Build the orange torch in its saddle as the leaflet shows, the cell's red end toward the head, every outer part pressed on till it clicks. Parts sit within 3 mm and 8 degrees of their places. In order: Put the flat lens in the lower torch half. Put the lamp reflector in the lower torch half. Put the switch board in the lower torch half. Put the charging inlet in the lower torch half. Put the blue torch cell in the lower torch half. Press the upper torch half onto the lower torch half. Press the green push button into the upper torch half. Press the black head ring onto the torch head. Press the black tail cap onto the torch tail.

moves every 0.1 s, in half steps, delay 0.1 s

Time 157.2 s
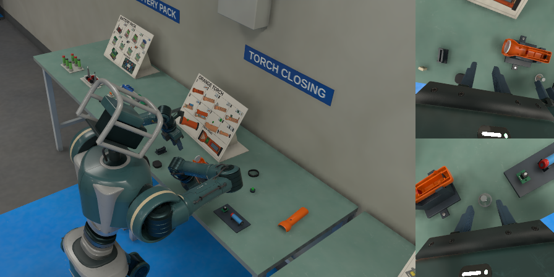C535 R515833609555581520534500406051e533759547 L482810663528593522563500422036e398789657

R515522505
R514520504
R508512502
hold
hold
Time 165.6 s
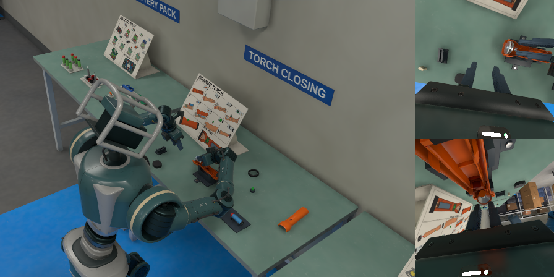C535 R509819656449556565421499439018e527788546 L482810663528593522563500422036e398789657

R541468423483518498500 L521502469
R548474407481522499500 L535504449
R549478402481522499500 L547506433e560508495
R551482401481522499500 L556508421e570498496
R552482403481524499500 L558508417e574490496
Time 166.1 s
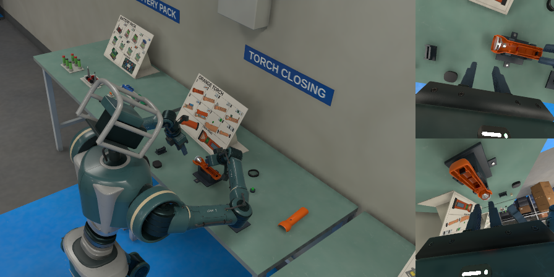C535 R520811637461565565412494453018e543782526 L489811653528593522563500422036e407792656

R553484400483524498500 L560510412500502500500e579480496
R553486400483524498500 L560510412e580480490
R551486401483524498500 L560510412e581478485
R552486403485526497500 L559512415e583488475
R553488400485526497500 L559512415501502497500e583488468
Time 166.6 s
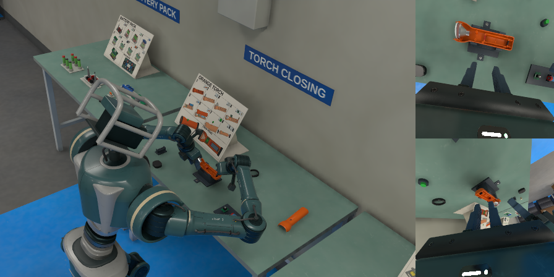C535 R533807611476575561404489475018e551775503 L505814631528593523562500422036e428787654

R553488400486526499500 L561512414e583484463
R551488401487526498500 L561512414e581488455
R553488400488528495500 L561516414
R553490400488528495500 L561518414
R553492400489528497500 L560520416500502500500
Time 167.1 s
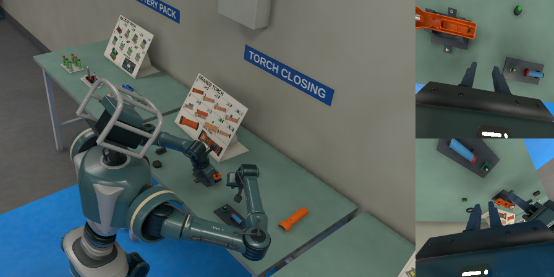C535 R547803585492582556400490500018e550768480 L521818609529593523562500421036e449785643

R553494400489528497500 L555522424
R553494400491528496500 L550524431
R553494400491528496500 L536524451
R551498401493528495500 L522522474
R550502406493526495500 L508514491
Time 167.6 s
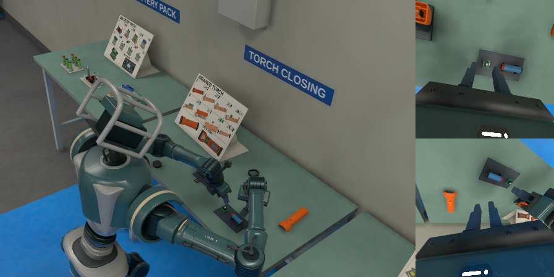C535 R561801559509587549404495526018e543764459 L535823590529593523561500421036e464786627

R544506417493524495500 L503506498
R531510438495518496500
R519514461498512497500
R509510483
hold
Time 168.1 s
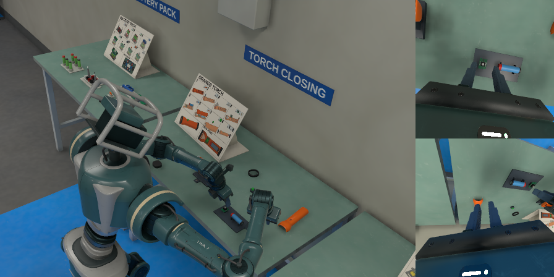C535 R570803540521588542410500544018e534761446 L536825589529593523561500421036e465786625

R500500500
hold
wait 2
L502516503502498499500
L501532506502496499500
L503538505500496500500
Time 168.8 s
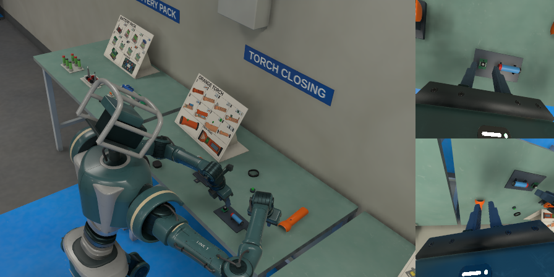C535 R571804539521588542411500545018e534761445 L536826589529593523562500421036e464787625

L503534505
L502528503499498498500
L502524503
L503514501
hold
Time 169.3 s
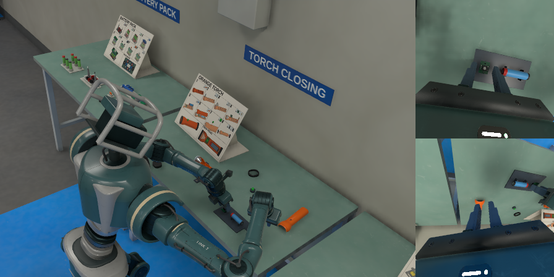C535 R571804539521588542411500545018e534761445 L537835591529593524564500423036e463790625

hold
hold
hold
L500500500500500500464
hold
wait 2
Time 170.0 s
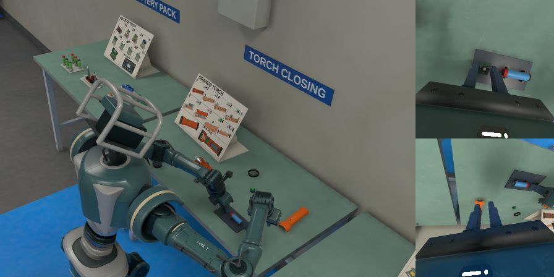C535 R571804539521588542411500545018e534761445 L537836590529593524564500423024e463790625

hold
hold
hold
hold
L498484501
L497466506
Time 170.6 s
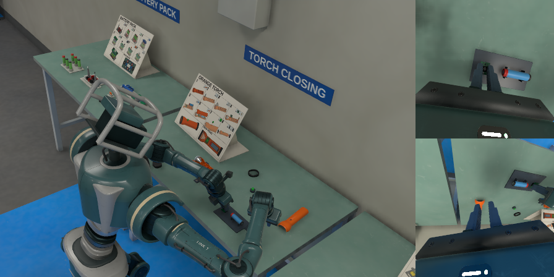C535 R571804539521588542411500545018e534761445 L537835590529593524564500423011e463790625

L489452529501500502500
L480448558
L473450581499502503500
L467456594
L462464598
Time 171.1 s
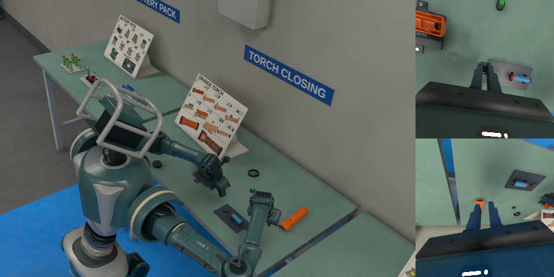C535 R571804539521588542411500545018e534761445 L533824601529593524563500422011e459785633

L463470600499500503500
L464476604
L464482604499502503500
L462488605499502503500
L463494603
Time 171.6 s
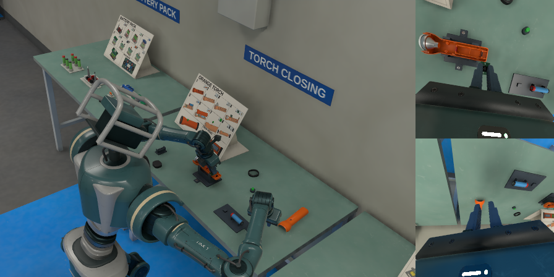C535 R571804539521588542411500545018e534761445 L523817627528593522562500422011e443781649

L464506597499500503500
L468516588
L477524560
L487526533
L495518512
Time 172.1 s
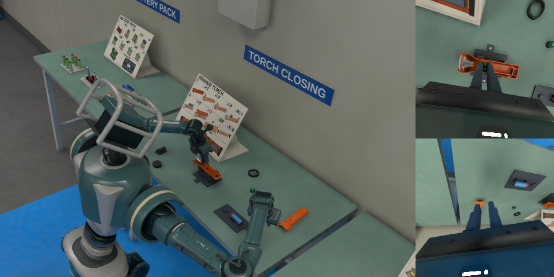C535 R571804539521588542411500545018e534761445 L514819651526594521562501421011e428780656

hold
hold
L499500498498500501500
hold
hold
L498506501500498500500
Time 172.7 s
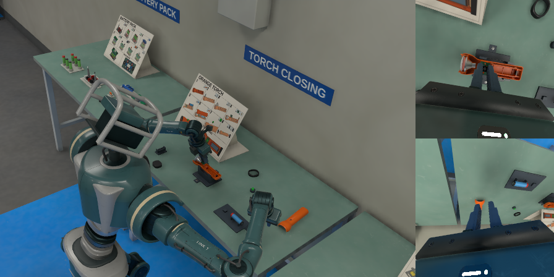C535 R571804539521588542411500545018e534761445 L514821652526594521562501421011e427781656

L496512505500496500500
L495516503498494501500
L497514502
L500512500
L500510500
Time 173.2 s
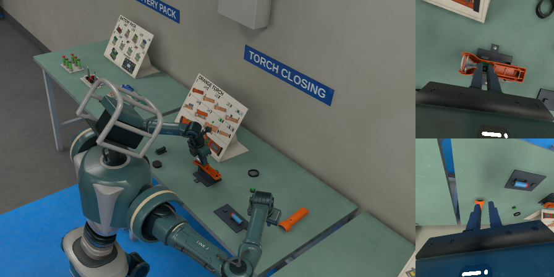C535 R571804539521588542411500545018e534761445 L513823652525595521564500423011e427782656

L500506500
hold
hold
hold
L500500500500500500510
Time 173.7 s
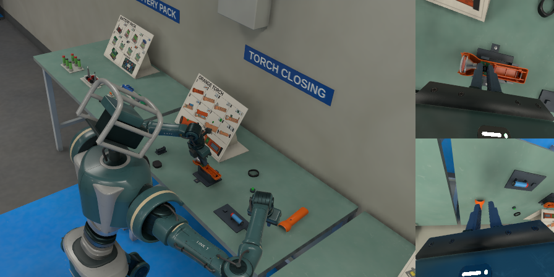C535 R571804539521588542411500545018e534761445 L513825652525595521564500423011e427783656

L500500500500500500504
hold
hold
hold
hold
L500490500
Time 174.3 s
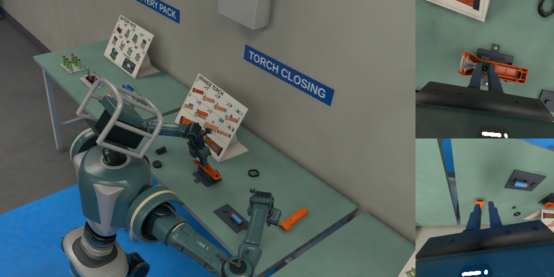C535 R571804539521588542411500545018e534761445 L513825652525595521564500423015e427783656

L500482500
L501478502
L501480502
hold
L500496500
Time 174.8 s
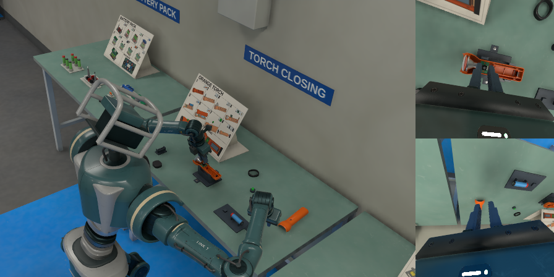C535 R571804539521588542411500545018e534761445 L513820653525595521564500423015e427781656

hold
L500500500
L498500501500500500527
L486494508500502500500
L466490517500504500500
L442488531502508499500
L421492544501510497500
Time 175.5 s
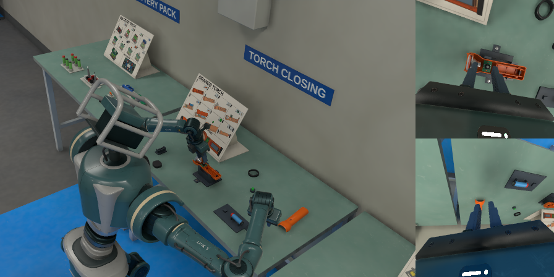C535 R571804539521588542411500545018e534761445 L510819654525595521563500422036e424780657

L408494549499512498500
L403496552500512500500
L401498553500512500500
L401500553499512498500
L402502555499512498500
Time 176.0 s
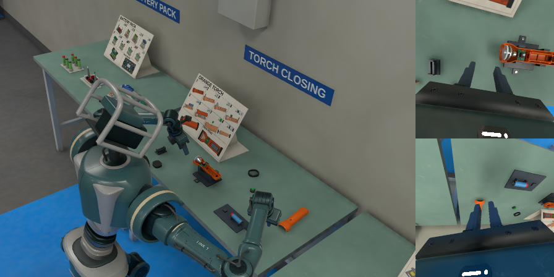C535 R571804539521588542411500545018e534761445 L486818667529594519555500416042e397776661

L402504555502514499500
L401506553502514499500
L402508555500512500500
L402512555499512498500
L404516554501512497500
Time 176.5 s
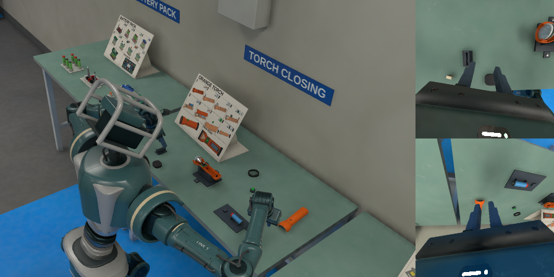C535 R571804539521588542411500545018e534761445 L460819680532593516545500410042e370767655

L409524551502512499500
L422528545502510499500
L446532531
L469530518500504500500
L490518506
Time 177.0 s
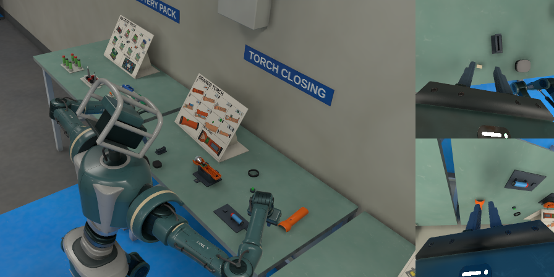C535 R571804539521588542411500545018e534761445 L439825692535593514536500407042e357758648

L498508504
L500502500
hold
hold
hold
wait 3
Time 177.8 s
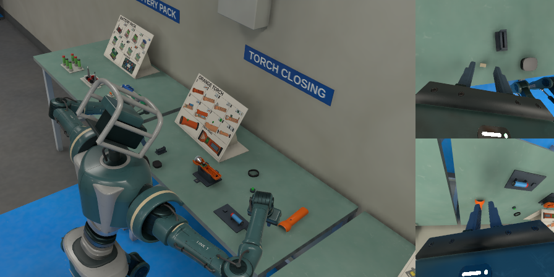C535 R571804539521588542411500545018e534761445 L438827693535593513535500406042e357758648

hold
Le498504501
L500498500
hold
Le498500501
L501500502e498502501
Le498502501
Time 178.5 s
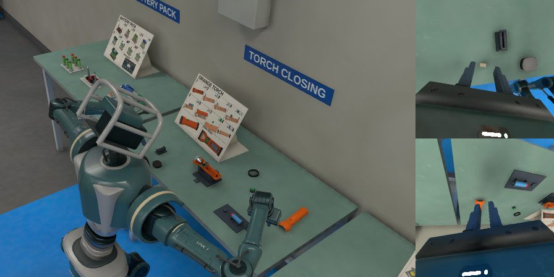C535 R571804539521588542411500545018e534762445 L438827693535593513535500406042e357758647

Le498500501
L500500500e500500500
Le500500500
Le500500500
L500498500e498500501
Le498500501
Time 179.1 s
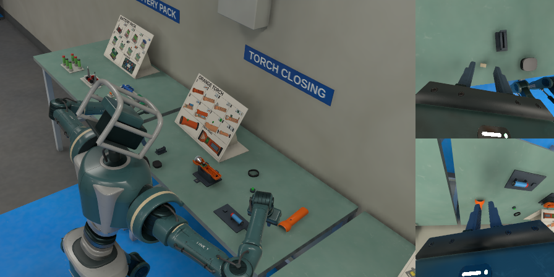C535 R571804539521588542411500545018e534762445 L438827694535593513535500406042e357758648

Le500500500
L498500501e498500501
Le498500501
Le500500500
Le500500500
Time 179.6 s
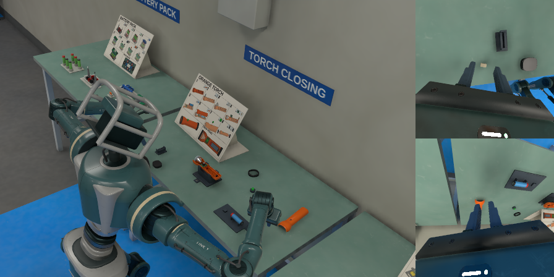C535 R571804539521588542411500545018e534762445 L438827694535593513535500406042e357759647

L498498501503500501500e498500501
Le498500501
L500500500500500500500e498500501
Le501502502
Le503502501
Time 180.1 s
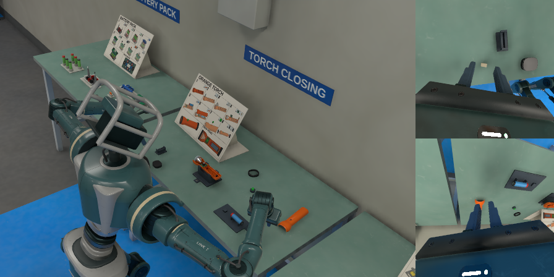C535 R571804539521588542411500545018e534762445 L437826694535593514535501406042e357758647

Le498500501
hold
hold
L501512502500496500500
L503524501500492500500
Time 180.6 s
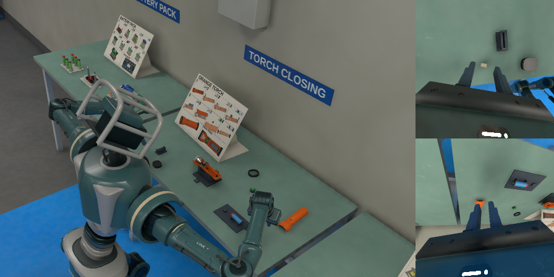C535 R571804539521588542411500545018e534762445 L438827694535593514535501406042e357759647

L504532500499492498500
L504532500499494498500
L503528501500496500500
L504524502
L502520503
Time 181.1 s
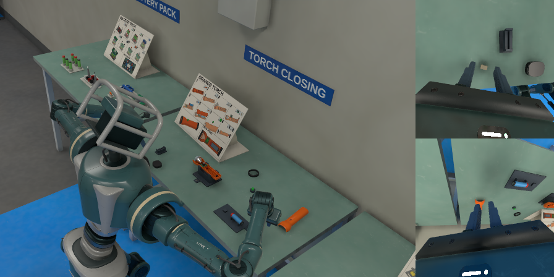C535 R571804539521588542411500545018e534762445 L438834694534593515540500409042e359760649

L501516502
L502510499
hold
hold
hold
